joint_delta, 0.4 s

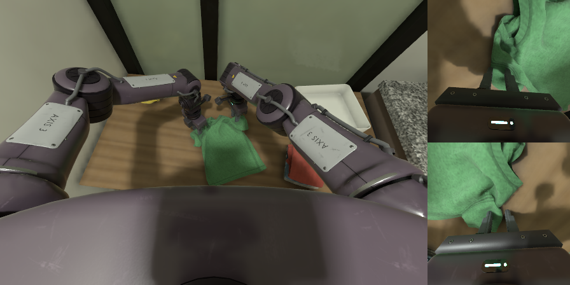R joints 70 -12 -143 14 -56 38 22, 598 -104 16, -6 -3 -100, 91 41 -7, 28. L joints 74 11 -112 58 -60 3 93, 524 78 17, -5 -5 -100, -73 -69 7, 26. Torso joints 812. Base. Head 0 64. Camera 120 1 721, 43 0 -90, 0 -100 0

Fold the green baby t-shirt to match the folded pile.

R491495453495537533539500 L493492497484504503495500 B500500500
